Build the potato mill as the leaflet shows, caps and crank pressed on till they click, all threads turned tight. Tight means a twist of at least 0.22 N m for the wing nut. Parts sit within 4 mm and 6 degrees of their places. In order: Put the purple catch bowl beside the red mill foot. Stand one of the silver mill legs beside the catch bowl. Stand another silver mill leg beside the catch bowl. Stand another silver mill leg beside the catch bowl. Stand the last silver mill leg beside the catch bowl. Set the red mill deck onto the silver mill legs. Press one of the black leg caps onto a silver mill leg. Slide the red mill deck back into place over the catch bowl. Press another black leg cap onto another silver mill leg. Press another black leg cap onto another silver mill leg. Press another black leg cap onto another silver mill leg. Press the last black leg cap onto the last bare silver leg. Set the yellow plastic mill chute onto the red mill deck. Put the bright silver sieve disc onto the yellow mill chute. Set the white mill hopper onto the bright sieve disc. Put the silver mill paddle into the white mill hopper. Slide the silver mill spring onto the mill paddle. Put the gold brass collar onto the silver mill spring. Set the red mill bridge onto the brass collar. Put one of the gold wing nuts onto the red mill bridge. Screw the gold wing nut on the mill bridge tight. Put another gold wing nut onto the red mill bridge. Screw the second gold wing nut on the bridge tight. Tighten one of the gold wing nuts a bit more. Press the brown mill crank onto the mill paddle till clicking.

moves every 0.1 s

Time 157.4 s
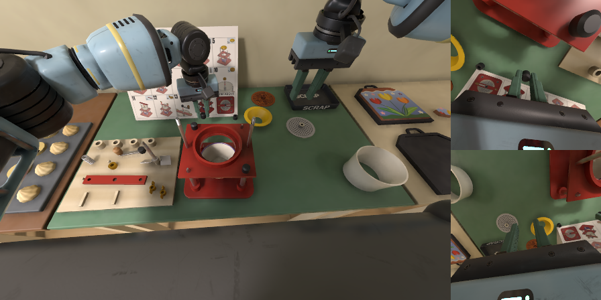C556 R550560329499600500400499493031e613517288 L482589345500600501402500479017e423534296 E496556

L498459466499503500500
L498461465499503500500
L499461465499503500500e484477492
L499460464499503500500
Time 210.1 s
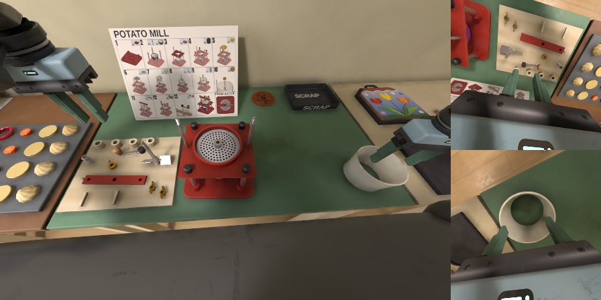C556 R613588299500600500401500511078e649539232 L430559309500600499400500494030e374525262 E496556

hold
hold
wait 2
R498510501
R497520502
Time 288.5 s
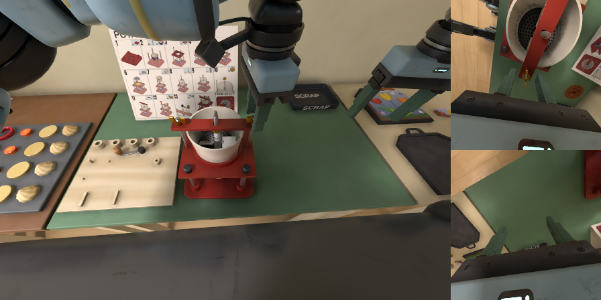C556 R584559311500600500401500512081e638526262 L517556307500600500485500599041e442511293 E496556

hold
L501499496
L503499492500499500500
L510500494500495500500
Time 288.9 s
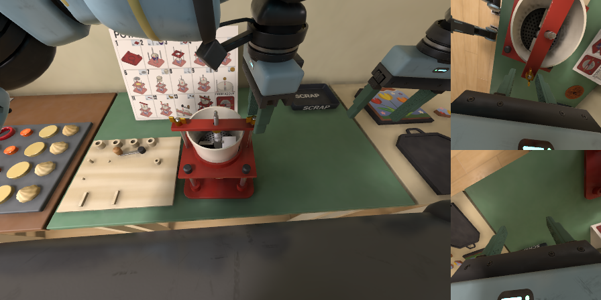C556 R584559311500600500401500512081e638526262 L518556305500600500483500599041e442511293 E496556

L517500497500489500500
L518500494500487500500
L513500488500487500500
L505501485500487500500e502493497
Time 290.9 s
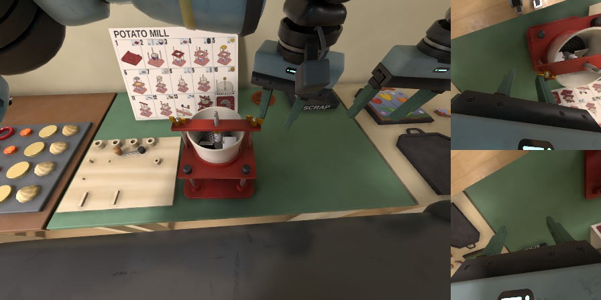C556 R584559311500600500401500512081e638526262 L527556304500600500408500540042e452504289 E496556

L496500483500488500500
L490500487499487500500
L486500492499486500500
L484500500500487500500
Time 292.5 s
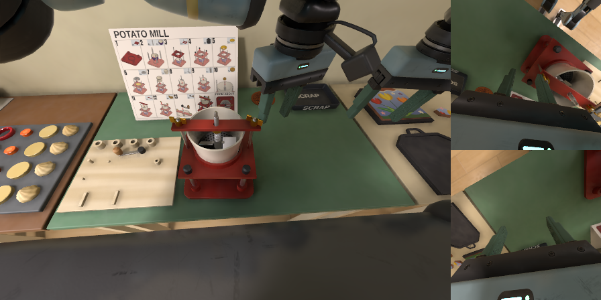C556 R584559311500600500401500512081e638526262 L527557308500600500407500463041e453501287 E496556

L495500484500487500500
L488500489500487500500
L482500496500487500500
L481500504499487500500
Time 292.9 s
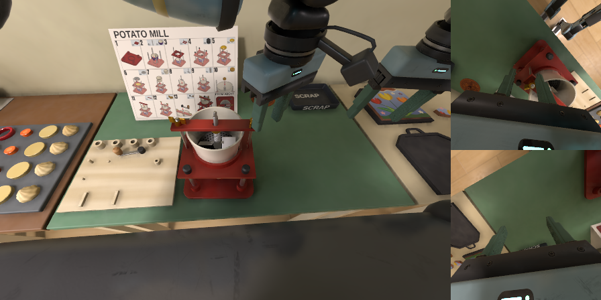C556 R584559311500600500401500512081e638526262 L522557305500600500416500445041e448498287 E496556

L483500511499487500500e488496499
L488500509500485500500
L493500502500483501492
L496500498500482501500
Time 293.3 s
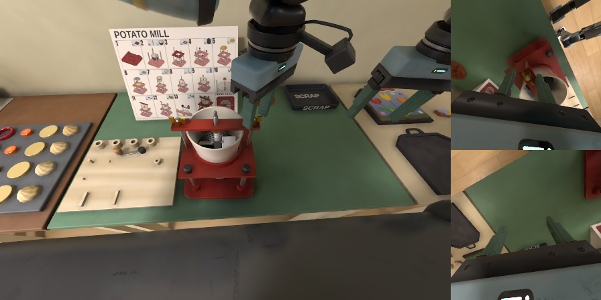C556 R584559311500600500401500512081e638526262 L517557307500600500432500427034e444496286 E496556

L497500497500483500500
L498500498500490500500
hold
hold
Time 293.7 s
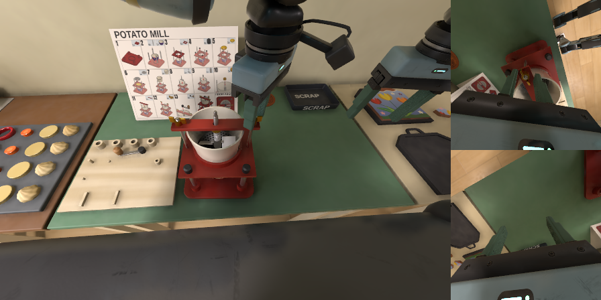C556 R584559311500600500401500512081e638526262 L517557307500600500442500419033e443495285 E496556

L500500500500500500466
hold
hold
hold
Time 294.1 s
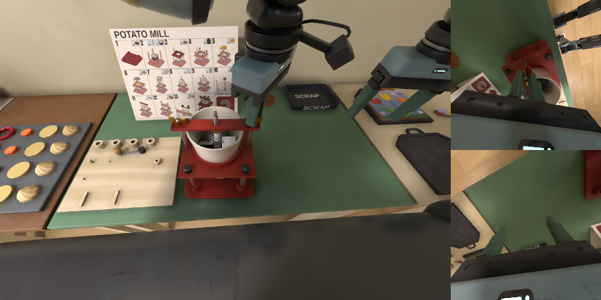C556 R584559311500600500401500512081e638526262 L517557307500600500442500418014e443495285 E496556

hold
hold
L500500500500522500500
L500500500500544500500e499510506
L500500500500551499500
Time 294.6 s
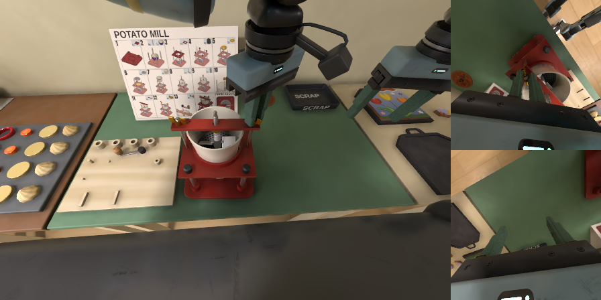C556 R584559311500600500401500512081e638526262 L517557307500600500414500450014e443497286 E496556

L500500499500551499500
L500500500500551499500e498513507
L501500500500552499500
L501500500500552499500
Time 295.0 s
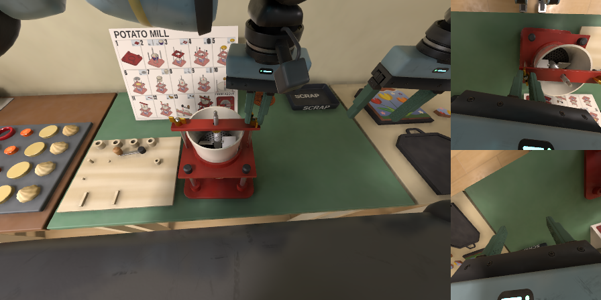C556 R584559311500600500401500512081e638526262 L517557307499600500403499525014e442503290 E496556

L500500500500552499500e498511505
L500500500500552499500
L501500500500551499500
L501500500500551499500e499510504
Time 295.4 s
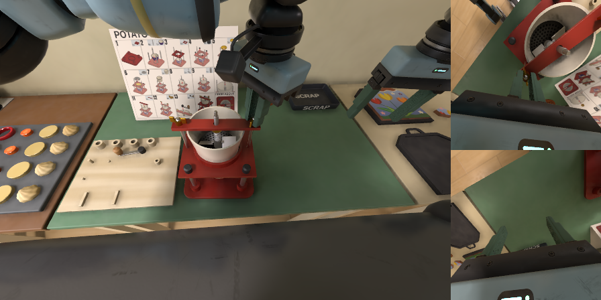C556 R584559311500600500401500512081e638526262 L516557307499600500449499586014e442509292 E496556

L501500500500549499500
L501500500500530499500
L500500500500511499500
hold
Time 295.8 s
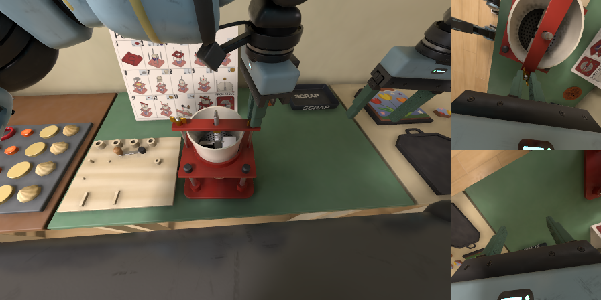C556 R584559311500600500401500512081e638526262 L516557307500600500482500598014e442511293 E496556

hold
L500500500500501500518
hold
hold
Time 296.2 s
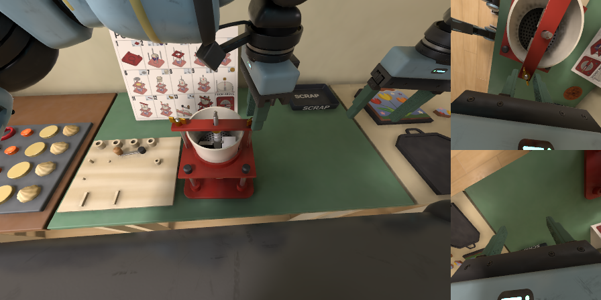C556 R584559311500600500401500512081e638526262 L517557307500600500483500599032e442511293 E496556

hold
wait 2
L500487500
L498474500500499500500
L494469499500491500500e496481492
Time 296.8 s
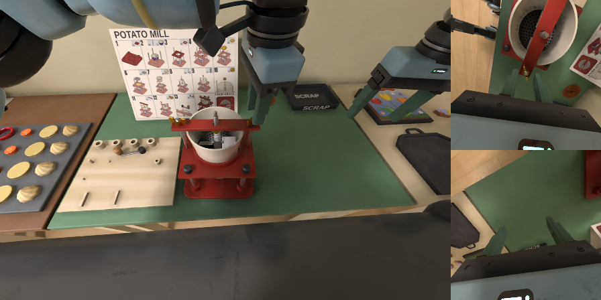C556 R584559311500600500401500512081e638526262 L516551307500600500483500598032e442509292 E496556

L489472499500481500500
L486479500500472500500
L484488500499466500500
L482495500499463500500e482488493
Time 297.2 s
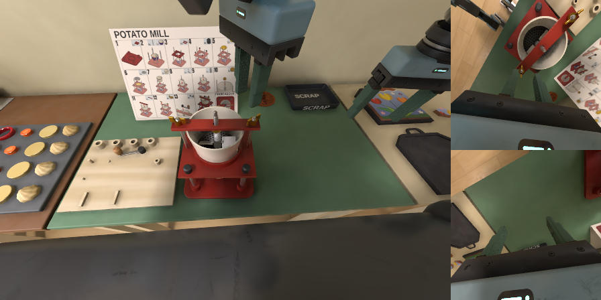C556 R584559311500600500401500512081e638526262 L510542307500600500446500584032e437502289 E496556

L481497500500462500500
L480497500500462501500
L480498500499463501500
L480498500499462500500
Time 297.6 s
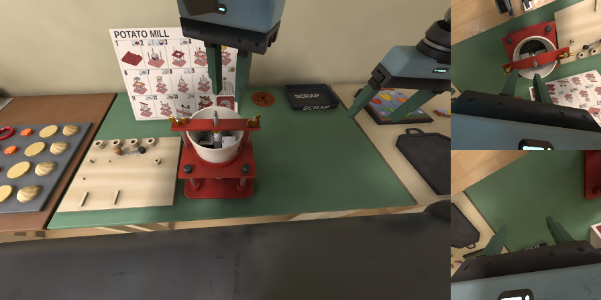C556 R584559311500600500401500512081e638526262 L502541306500600500409500541032e429498286 E496556

L481498500500462500500e482488489
L481497499500461500500e483486487
L480497499500461501500e483489488
L480498500499463501500e484492490
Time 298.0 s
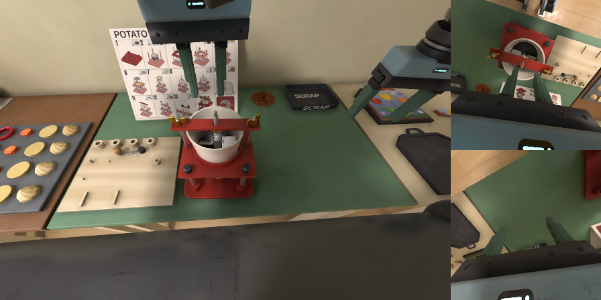C556 R584559311500600500401500512081e638526262 L493540306500600500401500484032e421493281 E496556

L481497500499463500500e483499494
L481497500500462500500e483501495
L480498500500462500503e483501494
L481499500500462500500e484499492
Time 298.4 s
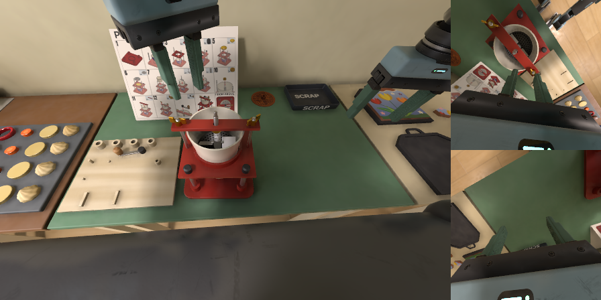C556 R584559311500600500401500512081e638526262 L485539306501600500426501433035e413492278 E496556

L483504499499463501500e485506497
L485514499499468501500e486510500
L487523500500476500500
L492526501500488500500
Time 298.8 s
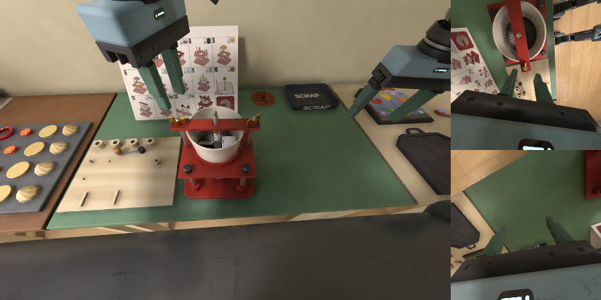C556 R584559311500600500401500512081e638526262 L478544306500600500465500406035e407495277 E496556

L497524500500496500500
L500515500
hold
hold
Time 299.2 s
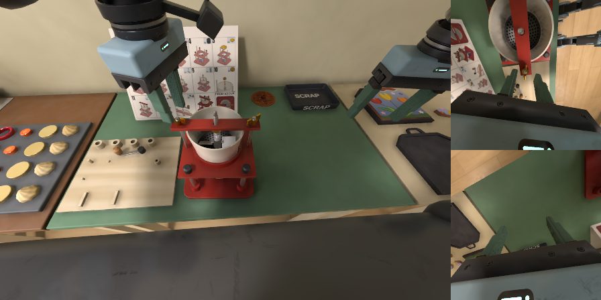C556 R584559311500600500401500512081e638526262 L477551306500600500469500405035e405498278 E496556

hold
hold
L500503500500509500500
L500507501500517500500
L500513501500514500500
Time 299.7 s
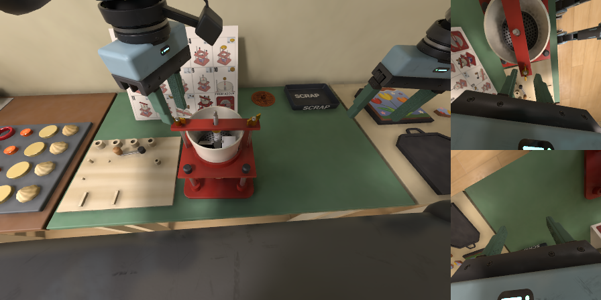C556 R584559311500600500401500512081e638526262 L477552306500600500457500410035e405500279 E496556

L500516500500508501465
L500511500500504501500
hold
hold
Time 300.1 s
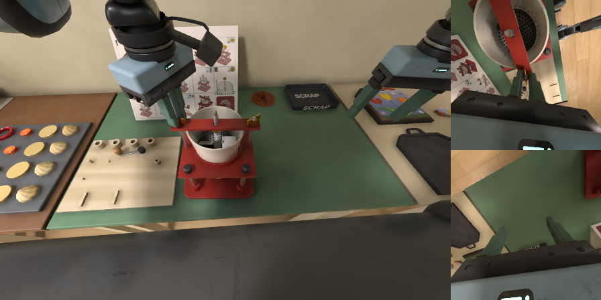C556 R584559311500600500401500512081e638526262 L477556306499600500450500413014e405502280 E496556

hold
hold
L500501500500521499500e498503501
L500501500500543499500
L500501500500550500500
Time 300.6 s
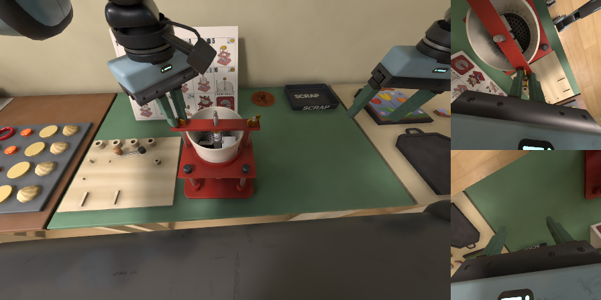C556 R584559311500600500401500512081e638526262 L477557306500600500426500433014e404504281 E496556

L500500500500551500500e498512505
L500500500500551499500
L500500500500551499500
L500500500500551500500e500509504
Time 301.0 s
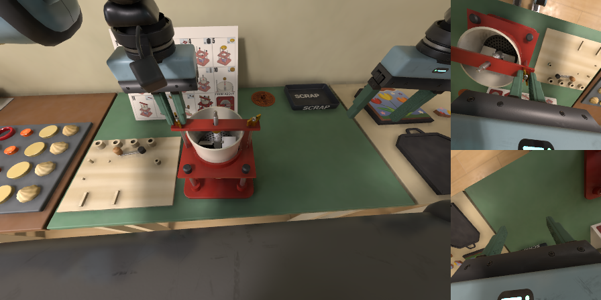C556 R584559311500600500401500512081e638526262 L477557306500600500400500503013e404510284 E496556

L500500500500551500500
L500500500500551499500
L500500500500548499500e500511504
L500500500500530499500
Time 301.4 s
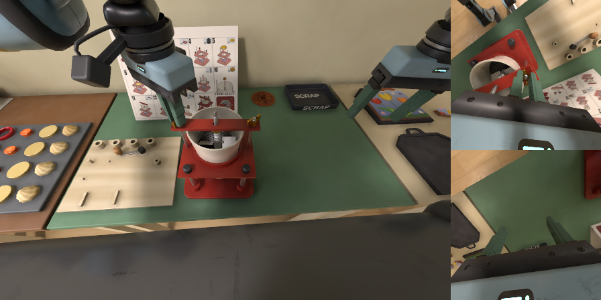C556 R584559311500600500401500512081e638526262 L477556306500600500428500570014e404514285 E496556

L501500499500512500500
hold
L500500499
L500500500500501500518
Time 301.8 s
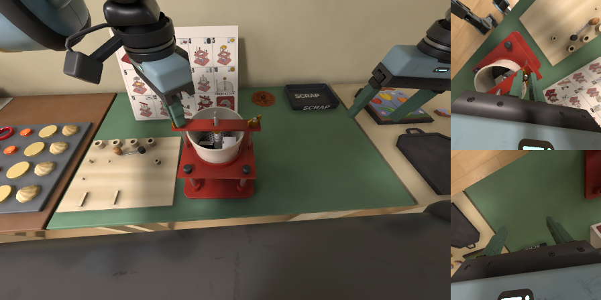C556 R584559311500600500401500512081e638526262 L477556306500600500435500576014e404514285 E496556

hold
hold
hold
hold
hold
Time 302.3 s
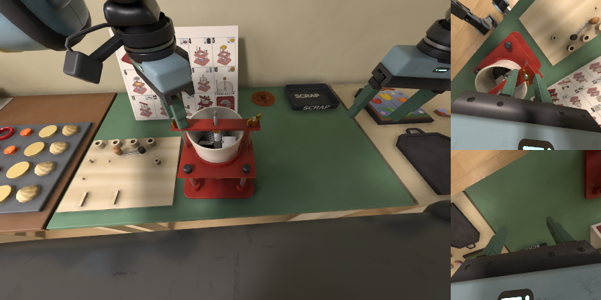C556 R584559311500600500401500512081e638526262 L477556306500600500436500577032e404514285 E496556

L500486500
L497473500500499499500
L485476504500492499500
L471490509500484500503e480495487
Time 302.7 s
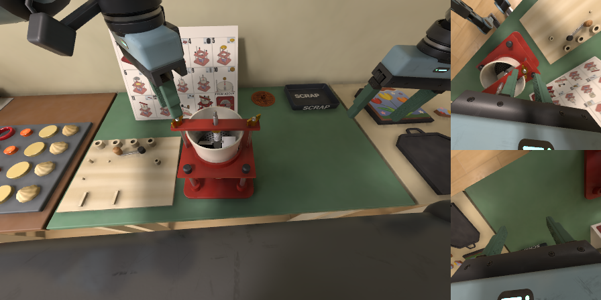C556 R584559311500600500401500512081e638526262 L474548307500600500432500573032e403511284 E496556

L462510513500479500500e471506485
L459526514500477500500e469514485
L459534514500477500500
L460536513500477500500
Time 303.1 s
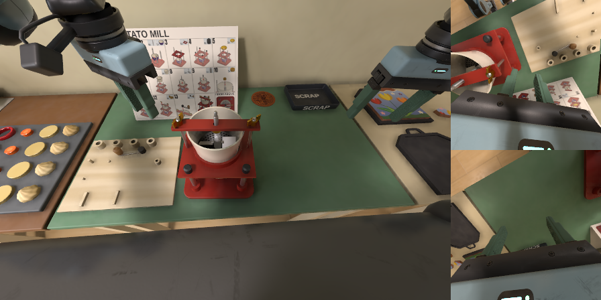C556 R584559311500600500401500512081e638526262 L457558313501600500412501547035e390516277 E496556

L461536513500477501500
L461536513500477501503
L461536513500478500500
L463538512500478500500e482518485
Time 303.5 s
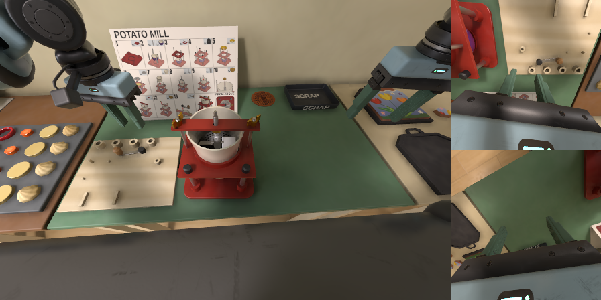C556 R584559311500600500401500512081e638526262 L440574318500600500401500514038e380526270 E496556

L470544510500482500500e487516488
L479546507500488500500
L488540504
L495531502
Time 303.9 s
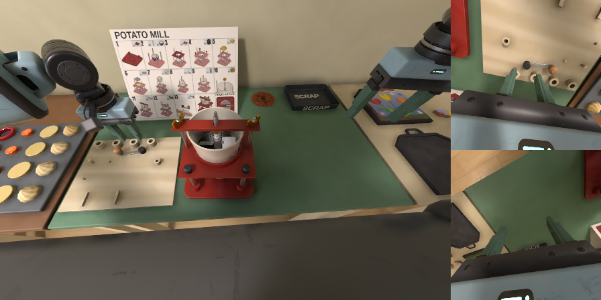C556 R584560311500600500401500512081e639526262 L430593321501600499400501494038e376534267 E496556

L499516501
hold
hold
hold
L500500500500499500500
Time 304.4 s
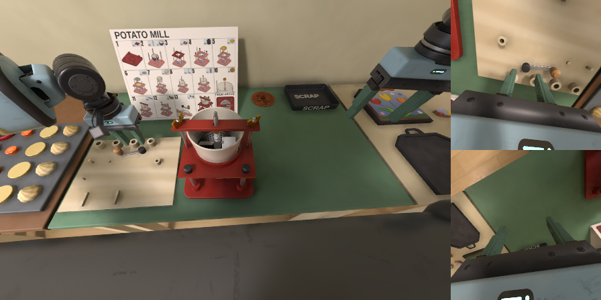C556 R584559311500600500401500512081e638526262 L429597322500600500400500494038e375536267 E496556

hold
hold
L501511500
L501522499
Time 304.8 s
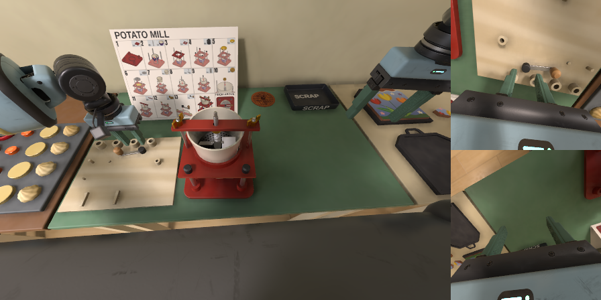C556 R584559311500600500401500512081e638526262 L429599322500600500400500494038e376536267 E496556

L500526499
L500521500
L500513500
hold
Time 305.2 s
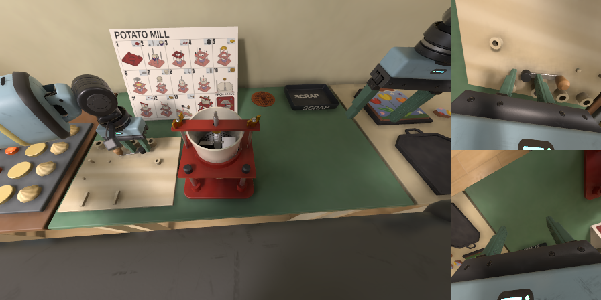C556 R584559311500600500401500512081e638526262 L429608321500600500400500494038e376541268 E496556

hold
L500499500500500501462
hold
hold
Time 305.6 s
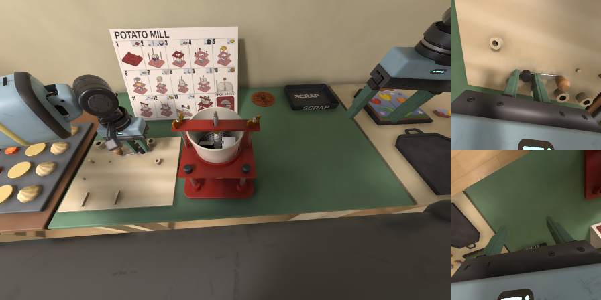C556 R584559311500600500401500512081e638526262 L429608321500600500400500494021e376540268 E496556

hold
hold
hold
L501486500e499491499
L503471500500502500500e499485499
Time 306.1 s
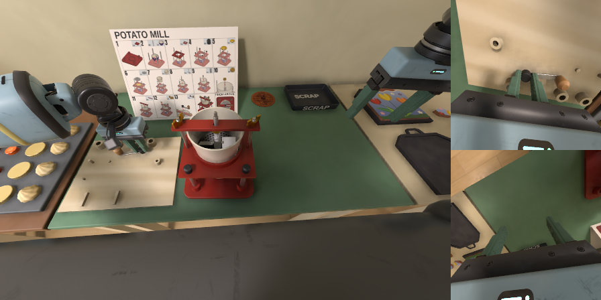C556 R584559311500600500401500512081e639526262 L430606321500600500400500494020e376539268 E496556

L508461498500509500500e500484500
L513459495500517500500e504482503
L519461494500528500500
L523465493500536500500
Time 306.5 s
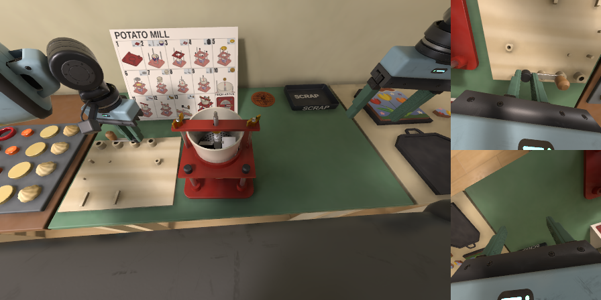C556 R584559311500600500401500512081e638526262 L435588320500600501402500520020e378532269 E496556

L526470491500540500500
Re500501500 L528468492500541500500e513485511
L528469491500541500500e515485512
L529469491500540500500e516486512
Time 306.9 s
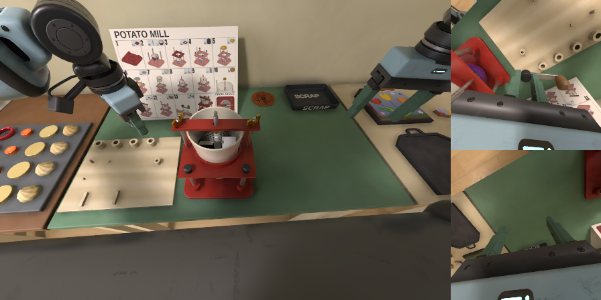C556 R584559311500600500401500512081e638526262 L447574316500600500431500573020e383525274 E496556

L528469492500540500500e517486512
L528470492500541500500e520486513
L528470492500540500500e520486512
L528470491500540500500e521488512
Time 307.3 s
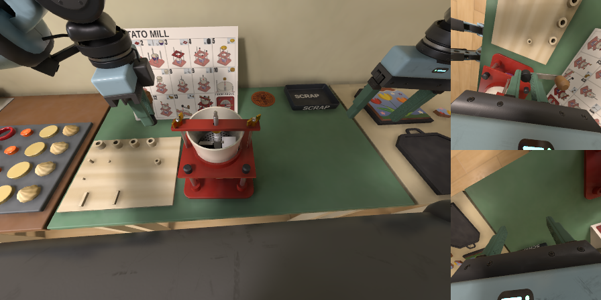C556 R584559311500600500401500512081e638526262 L460560312500600500487500599020e392519279 E496556

L528470491500540500500e522487511
L528471491500541499500e524485510
L528474492500540499500e523479506
L528478492500540500500e524481506
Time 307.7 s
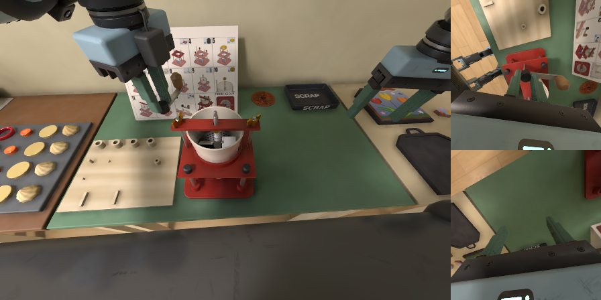C556 R584559311500600500401500512081e638526262 L472548309500600500547500588020e402512283 E496556

L528480492501540500500e524481504
L528482492500540499500e524483503
L528482491500540499500e525489505
L527483491500541499500e525489504
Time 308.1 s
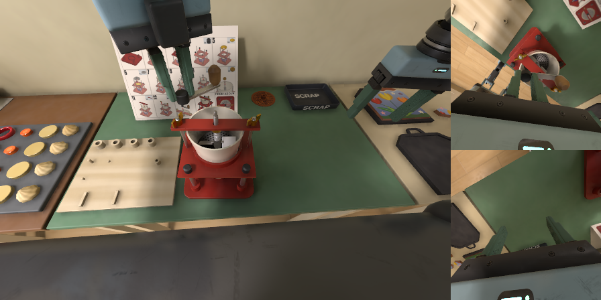C556 R584559311500600500401500512081e638526262 L484539305500600500589500545020e413505285 E496556

L525487493501541500500e522488502
L522494494501538500500e519496504
L518508495500527499500e514506507
L513520496500515499500e507511507
